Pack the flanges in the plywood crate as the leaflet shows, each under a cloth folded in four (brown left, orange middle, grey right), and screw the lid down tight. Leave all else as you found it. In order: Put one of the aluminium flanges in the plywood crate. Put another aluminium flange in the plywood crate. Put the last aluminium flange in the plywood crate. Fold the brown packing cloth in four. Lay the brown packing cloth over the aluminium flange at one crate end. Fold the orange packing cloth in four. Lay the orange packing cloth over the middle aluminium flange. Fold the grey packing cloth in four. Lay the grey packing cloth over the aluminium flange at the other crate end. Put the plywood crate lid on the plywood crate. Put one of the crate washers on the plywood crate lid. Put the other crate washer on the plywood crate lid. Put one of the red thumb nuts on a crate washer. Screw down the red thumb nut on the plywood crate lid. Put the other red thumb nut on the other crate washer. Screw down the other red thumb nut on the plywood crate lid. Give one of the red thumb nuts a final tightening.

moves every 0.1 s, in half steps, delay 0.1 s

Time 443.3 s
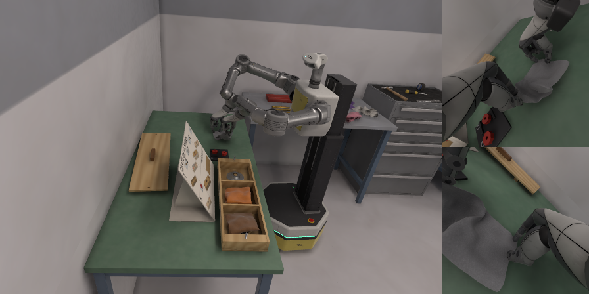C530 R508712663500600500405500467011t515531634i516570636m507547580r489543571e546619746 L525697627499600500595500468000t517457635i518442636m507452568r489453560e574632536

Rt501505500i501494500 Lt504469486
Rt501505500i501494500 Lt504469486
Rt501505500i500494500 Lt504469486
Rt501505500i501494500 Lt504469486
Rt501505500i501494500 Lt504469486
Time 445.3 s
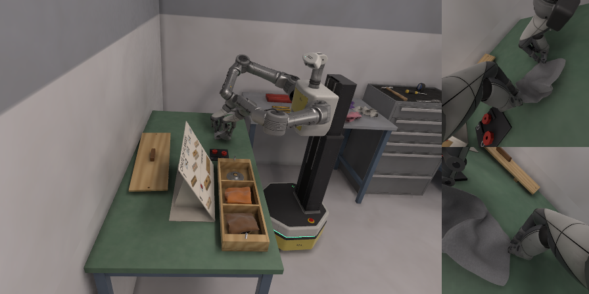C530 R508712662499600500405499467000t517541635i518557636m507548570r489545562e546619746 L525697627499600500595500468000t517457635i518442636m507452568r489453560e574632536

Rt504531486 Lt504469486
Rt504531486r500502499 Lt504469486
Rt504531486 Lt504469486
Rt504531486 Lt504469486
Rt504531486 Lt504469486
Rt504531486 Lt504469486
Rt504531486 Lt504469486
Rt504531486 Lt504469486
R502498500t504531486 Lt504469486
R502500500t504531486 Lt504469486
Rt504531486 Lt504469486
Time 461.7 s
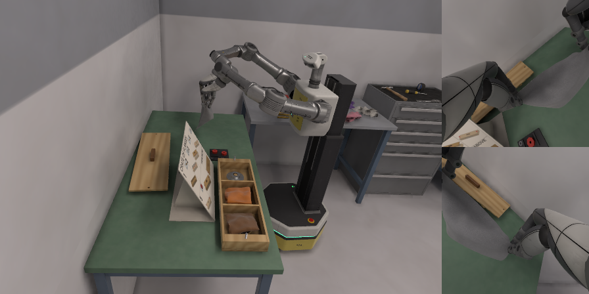C530 R487656670500600500403500475000t517541635i520557636m507549568r489547560e556598751 L492651620500600500600500496000t517457635i518443636m507452568r489453560e569612549

Rt501510497i499489496 Lt504469486
Rt501509497i500490497 Lt504469486
Rt501509497i501492497m500500502r500499502 Lt504469486
Rt501508498m500499503 Lt504469486
Rt501509498i501494498m500499503r500498503 Lt504469486
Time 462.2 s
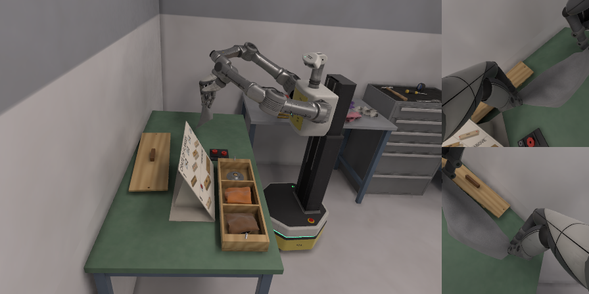C530 R487656670500600500403500475000t516539635i518555636m507548569r489546561e556598751 L492651620500600500600500496000t517457635i518443636m507452568r489453560e569612549

Rt501510498i501494498m500499503r500499503 Lt504469486
Rm500500503r500499503 Lt504469486
Lt504469486
Rm500500502r500500502 Lt504469486
Lt504469486
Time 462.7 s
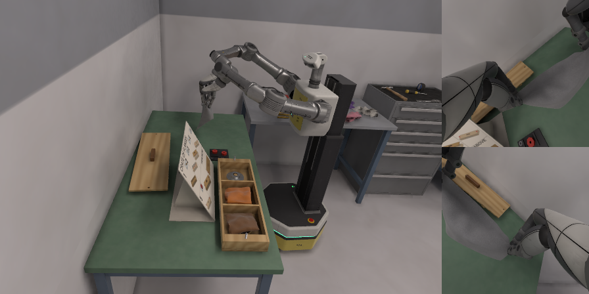C530 R487656670500600500403500475000t516538636i518555635m507548573r489545565e556598751 L492651620500600500600500496000t517457635i518443636m507452568r489453560e569612549

Lt504469486
Rm500500501r500499501 Lt504469486
R502498502 Lt504469486
R502498504 Lt504469486
R502498506 Lt504469486
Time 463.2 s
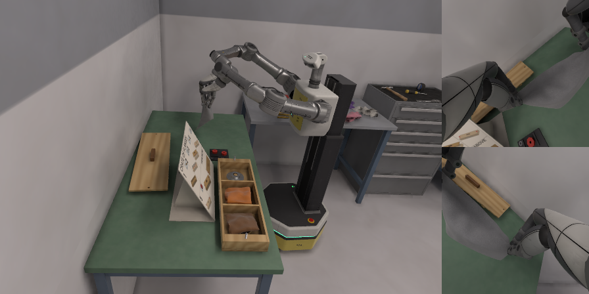C530 R486656670500600500403500475000t516538636i518555635m507547575r489544567e556598751 L492651620500600500600500496000t517457635i518443636m507452568r489453560e569612549

R502498506 Lt504469486
R502498504 Lt504469486
Lt504469486
R504498500 Lt504469486
Lt504469486
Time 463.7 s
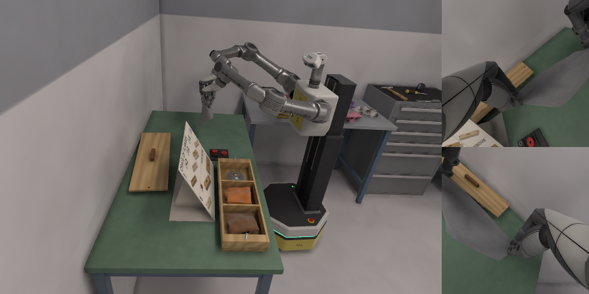C530 R486656671500600500403500475000t516538636i518555635m507547575r489544567e557598752 L492651620500600500600500496000t517457635i518443636m507452568r489453560e569612549

Lt504469486
R502498500 Lt504469486
Lt504469486
Lt504469486
Lt504469486
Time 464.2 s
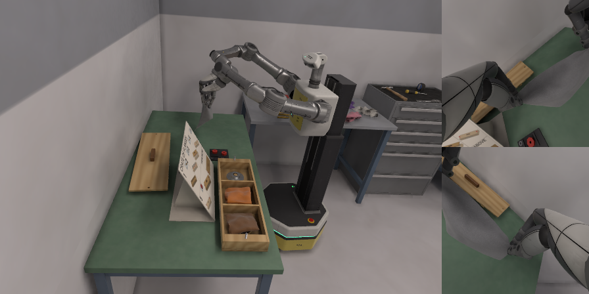C530 R486656671500600500403500475000t516538636i518555635m507547575r489544567e557598752 L492651620500600500600500496000t517457635i518443636m507452568r489453560e569612549

Lt504469486
Lt504469486
Lt504469486
Lt504469486
R502498504 Lt504469486
R502498506 Lt504469486
R502498506 Lt504469486
R504498504 Lt504469486
R504498502 Lt504469486
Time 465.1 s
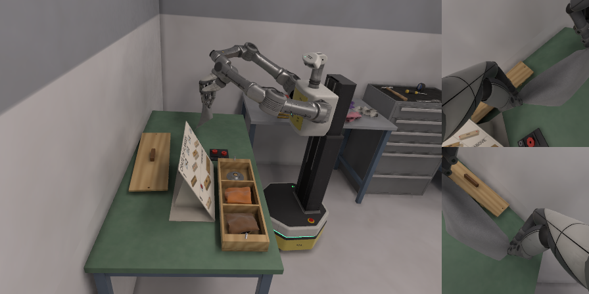C530 R486656672500600500403500476000t516538636i518555635m507547575r489544567e557598753 L492651620500600500600500496000t517457635i518443636m507452568r489453560e569612549

Lt504469486
R502498500 Lt504469486
Lt504469486
Lt504469486
Lt504469486
Lt504469486
Lt504469486
Lt504469486
Lt504469486
Lt504469486
Lt504469486
Lt504469486
Lt504469486
Lt504469486
Lt504469486
Lt504469486
Lt504469486
Lt504469486
Lt504469486
Lt504469486
Lt504469486
Lt504469486
Lt504469486
R504500500 L504496502t504469486
R504502500496502500500 Lt504469486
R506504500492502499500 L506494506500498500500t504469486
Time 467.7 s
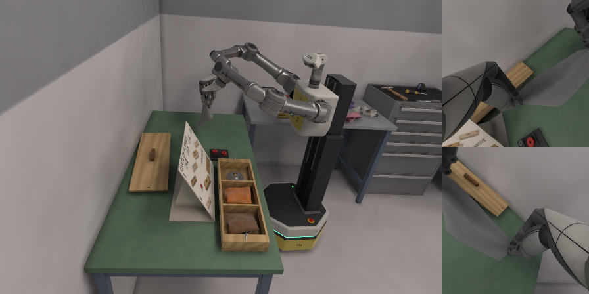C530 R486657672501600499403500476000t516538636i518555635m507547575r489544567e557599754 L492651620500600500600500496000t517457635i518443636m507452568r489453560e569612549

R506506502490502499500 L505490508t504469486
R508508503488502497500 L507488511500498500500t504469486
R508510503484502497500 L509488511500498500500t504469486
R508512503482502497500 L509486513500498500500t504469486
R510512503482502497500 L509486513500496500500t504469486
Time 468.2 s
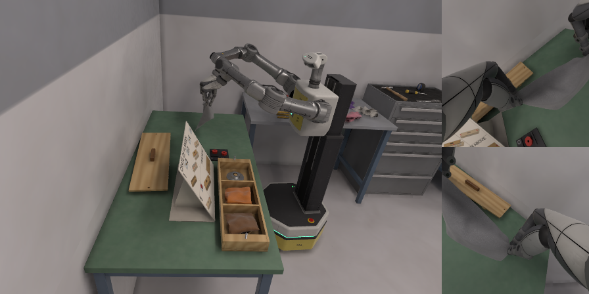C530 R488659672502599486402499478000t516538636i518555635m507547575r489544567e558602759 L493648623500600500600500498000t517457635i518443636m507452568r489453560e569610551

R510512503484502497500 L509486513t504469486
R508512503484502497500 L509486513500498500500t504469486
R508512503482502497500 L509486513500498500500t504469486
R510512501482502497500 L509488513500496500500t504469486
R510514503482502497500 L509488513t504469486
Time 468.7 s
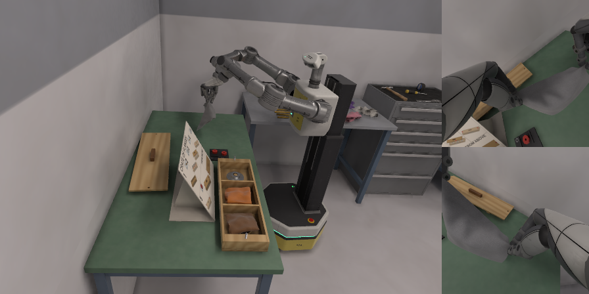C530 R490663672505596471402499480000t516538636i518555635m507547575r489544567e560608765 L495645626500600500600500501000t517457635i518443636m507452568r489453560e568608554

R510514503482502497500 L509486513500498500500t504469486
R508512501484502497500 L509486511498498500500t504469486
R508512501484502495500 L509488511500496500500t504469486
R510514499482502495500 L509490511t504469486
R510514499482502497500 L509488513504498500500t504469486
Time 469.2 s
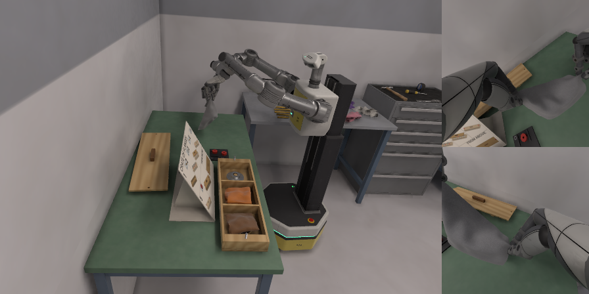C530 R492667672508590457402500482000t516538636i518555635m507547575r489544567e562614771 L497642630500600500600500504000t517457635i518443636m507452568r489453560e568605557

R510512497484502499500 L509488511506498500500t504469486
R510514495484502497500e501520510 L509490511508498501500t504469486
R513516493482502497500e501522510 L509490509508498501500t504469486
R511514493482502499500e501524510 L509490509508498501500t504469486
R511514493482502499500 L509490511508498503500t504469486
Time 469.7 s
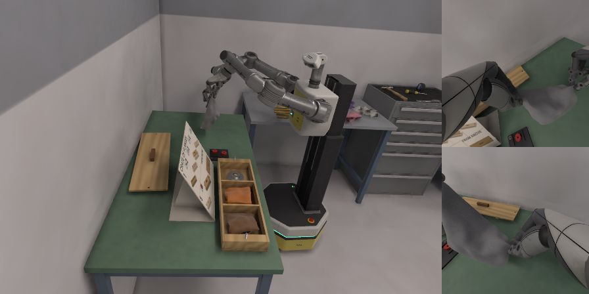C530 R494671671509582443401499484000t516538636i518555635m507547575r489544567e563619775 L499640633500600507600500506000t517457635i518443636m507452568r489453560e568605557

R511514491482502497500 L509492511508498503500t504469486
R513516491484502497500 L507492509506498500500t504469486
R513516491484502499500 L507492509506500500500t504469486
R511516491482502499500 L509490511508500501500t504469486
R511516489482502497500 L509492509508498501500t504469486
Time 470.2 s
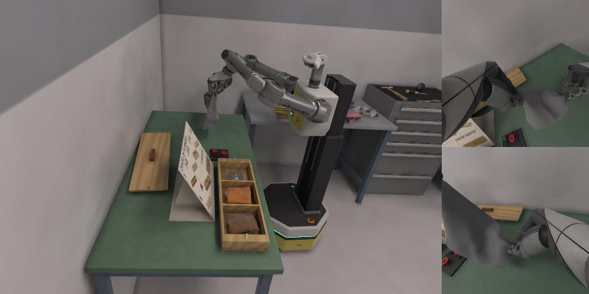C530 R496675668509571431401499486000t516538636i518555635m507547575r489544567e564625778 L500638637499599513600500507000t517457635i518443636m507452568r489453560e568605557

R513514489484502497500 L507492509508498501500t504469486
R513514489482502499500 L507492509508498501500t504469486
R513516489482502499500 L509490509508498501500t504469486
R513516489482502497500 L509490511506498500500t504469486
R513516489484502497500 L509492511506498500500t504469486
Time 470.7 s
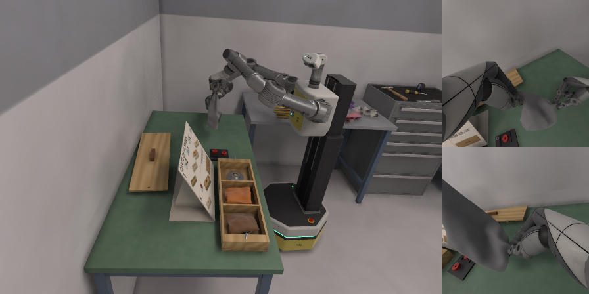C530 R499679665510559420401499488000t516538636i518555635m507547575r489544567e565632780 L502636640498598520600500509000t517457635i518443636m507452568r489453560e568605556

R511516489484502499500 L509492511508498501500t504469486
R511514489484502499500 L507492509508498501500t504469486
R511510491486502499500 L506494506t504469486
R509508493490502499500 L506494504504500500500t504469486
R509506493492502499500 L506494502t504469486
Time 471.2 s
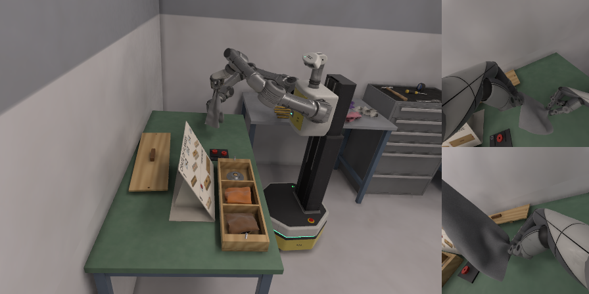C530 R500682663509549413401499490000t516538636i518555635m507547575r489544567e565640781 L503635643497597525599500510000t517457635i518443636m507452568r489453560e568605556

Lt504469486
L504498498t504469486
Lt504469486
Lt504469486
Lt504469486
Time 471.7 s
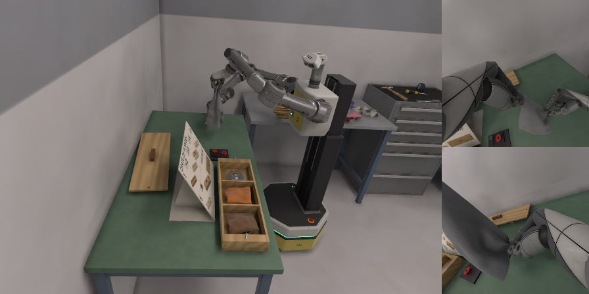C530 R501683663509547412400499490000t516538636i518555635m507547575r489544567e565641781 L503634643497597525599500510000t517457635i518443636m507452568r489453560e568605556

Lt504469486
Lt504469486
Lt504469486
R504498496 Lt504469486
R506498494 Lt504469486
Lt504469486
Lt504469486
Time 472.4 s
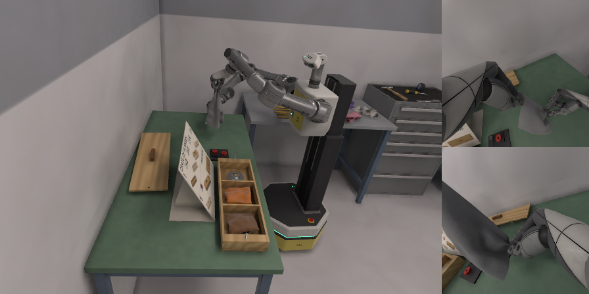C530 R501683662508547412401499490000t516538636i518555635m507547575r489544567e565640781 L503634643497597525599500510000t517457635i518443636m507452568r489453560e568605556

R504498496 Lt504469486
Lt504469486
Lt504469486
Lt504469486
Lt504469486
Lt504469486
Rm500500501 Lt504469486
Rt501504498i500501500m500500502r500500501 Lt504469486
Rt499495499i498512501m500500504r500500503 Lt504469486
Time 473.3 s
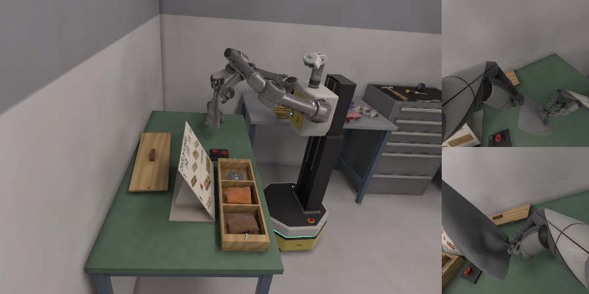C530 R501683662509547412401499490000t516538636i518555635m507547576r489544567e565639781 L503634643497597525599500510000t517457635i518443636m507452568r489453560e568605556

Rt499490498i498519500m500500504r500500504 Lt504469486
Rt498489499i498521500 Lt504469486
Rt499493499i499511499 Lt504469486
Ri500503500 Lt504469486
Lt504469486
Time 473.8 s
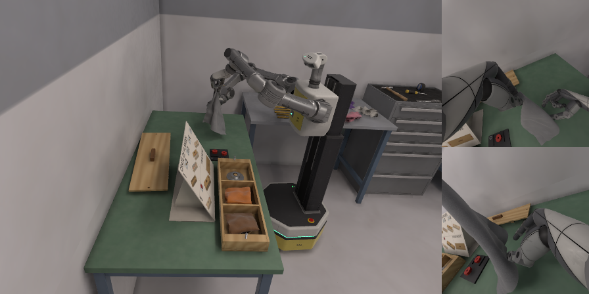C530 R501683662509547412401499490017t515528634i516575636m507547580r489544571e565639781 L503634643497597525599500510000t517457635i518443636m507452568r489453560e568605556

Ri500499500 Lt504469486
Lt504469486
Lt504469486
Lt504469486
Lt504469486
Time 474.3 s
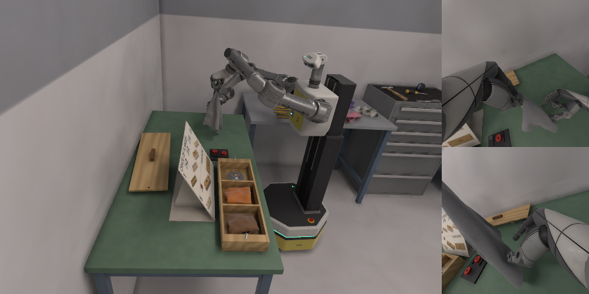C530 R501683662509547412401499490017t515528634i516574636m507547580r489544571e565639781 L503634643497597525599500510000t517457635i518443636m507452568r489453560e568605556

Lt504469486
Lt504469486
Lt504469486
Lt504469486
Lt504469486
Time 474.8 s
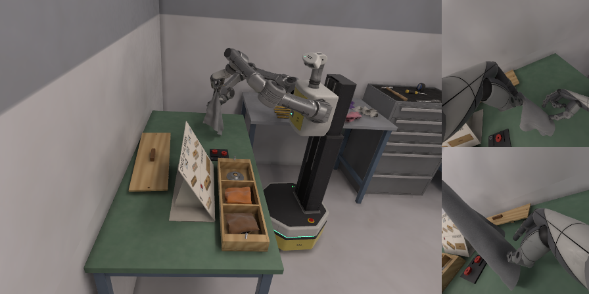C530 R501683662509547412401499490017t515528634i516574636m507547580r489544571e565639781 L503634643497597525599500510000t517457635i518443636m507452568r489453560e568605556

Lt504469486
Lt504469486
Lt504469486
Lt504469486
R502496502 Lt504469486
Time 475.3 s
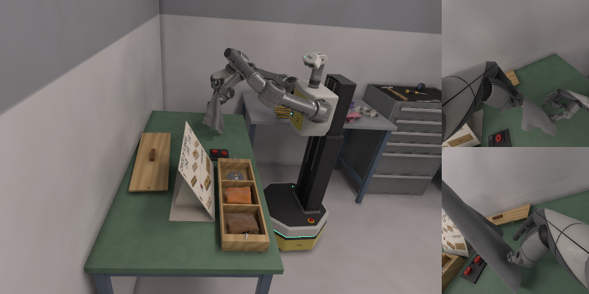C530 R501683662509547412401499490017t515528634i516574636m507547580r489544571e565639781 L503634643497597525599500510000t517457635i518443636m507452568r489453560e568605556

R501492508 Lt504469486
R503490514 Lt504469486
R503486518 Lt504469486
R501484520 Lt504469486
R501486520 Lt504469486
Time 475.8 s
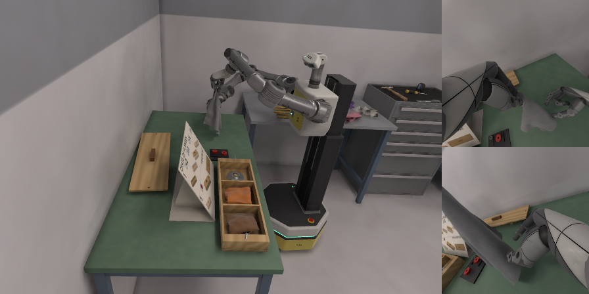C530 R501680667508547412400500490017t515528634i516574636m507547580r489544571e569644785 L503634643497597525599500510000t517457635i518443636m507452568r489453560e568605556

R501488516 Lt504469486
R501492510 Lt504469486
R502494504 Lt504469486
Lt504469486
Lt504469486
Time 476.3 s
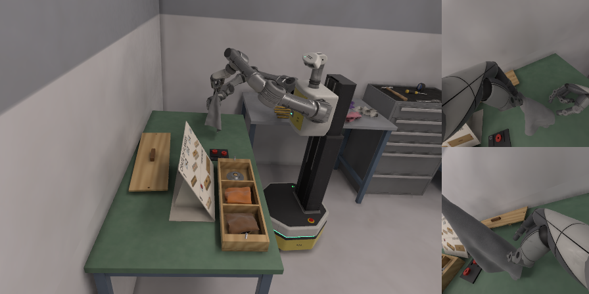C530 R500679670509547412401499490017t515528634i516574636m507547580r489544571e571647787 L503634643497597525599500510000t517457635i518443636m507452568r489453560e568605556

Lt504469486
Lt504469486
Lt504469486
Lt504469486
Lt504469486
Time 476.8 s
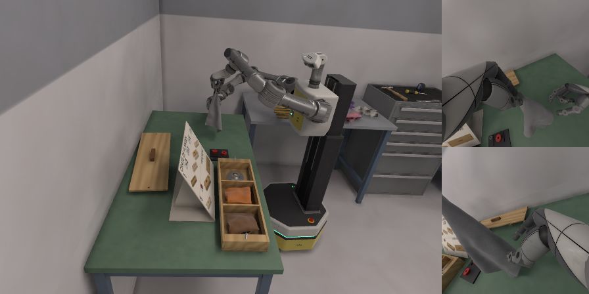C530 R500679670508547412400499490017t515528634i516574636m507547580r489544571e571647787 L503634643497597525599500510000t517457635i518443636m507452568r489453560e568605556

Lt504469486
Lt504469486
Lt504469486
Lt504469486
Lt504469486
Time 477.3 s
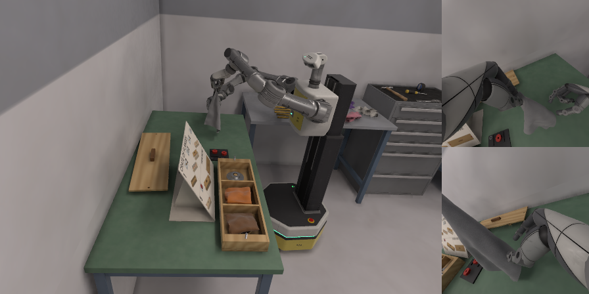C530 R500679670509547412400499490017t515528634i516574636m507547580r489544571e571647787 L503634643497597525599500510000t517457635i518443636m507452568r489453560e568605556

Lt504469486
Lt504469486
Lt504469486
Lt504469486
Lt504469486
